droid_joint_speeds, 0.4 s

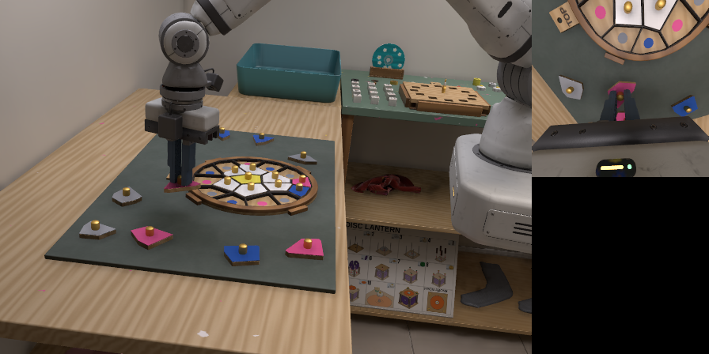R joints -28 47 82 0 50 126, 615 301 78, 1 0 -100, -99 13 -1, 11. Torso joints 511. Camera 269 1085 447, 23 -89 -39, -96 -28 7

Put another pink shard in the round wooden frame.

[0.24, -0.20, 0.41, 0.00, -0.19, -2.14, 1.00, 0.000]
